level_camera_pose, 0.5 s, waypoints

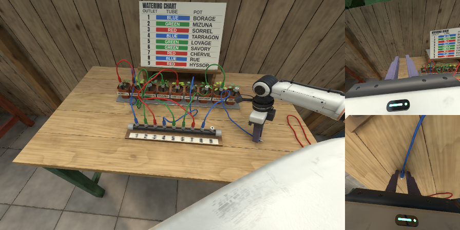R 382 555 350, 24 95 -20, 63 0 78, 27. L -465 66 400, -1 36 93, 100 0 1, 24. Base. Head -25 49. Camera 570, 0 76 65, 100 0 0
R596639337524595480563500578027 L384516350499536593600500501024 B500500500 E500500

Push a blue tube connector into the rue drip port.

R595639337524595480563500578000
